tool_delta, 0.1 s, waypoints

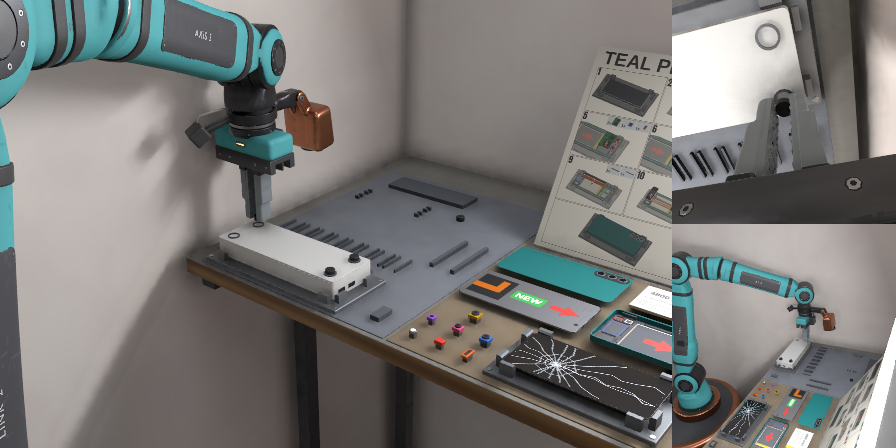R -121 475 1094, 0 100 0, -75 0 66, 11. Camera 1337, -1 41 91, 100 2 0

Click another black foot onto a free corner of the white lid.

R500500506500500499489
